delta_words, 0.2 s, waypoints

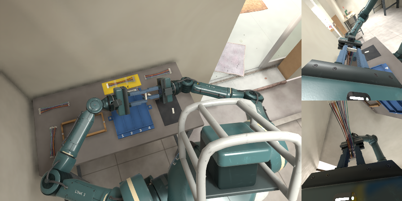R -19 853 474, -92 -18 -35, 14 68 -72, 21. L -25 828 451, 92 20 32, 10 69 -71, 30. Base. Camera 1812, 1 89 46, 100 -1 0

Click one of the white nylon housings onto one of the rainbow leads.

R right 0 tipaway 0 close 21 L right 0 tipright 1 close 30 B499500504
